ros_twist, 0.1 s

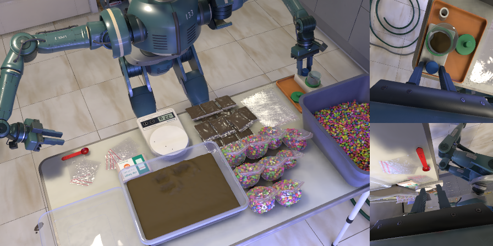R 298 -521 108, 2 80 -59, -100 3 0, 27. L 305 512 59, 25 3 -97, 9 -100 0, 38. Base. Camera 1314 -442 1233, -61 24 -76, 39 92 -2

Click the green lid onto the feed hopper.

right_twist: {linear: {x: 0.000, y: 0.000, z: 0.000}, angular: {x: 0.00, y: 0.00, z: 0.00}}
right_gripper: {position: 0.027}
left_twist: {linear: {x: 0.000, y: 0.000, z: 0.031}, angular: {x: 0.00, y: 0.00, z: 0.00}}
left_gripper: {position: 0.038}
cmd_vel: {linear: {x: 0.000, y: 0.000}, angular: {z: 0.00}}
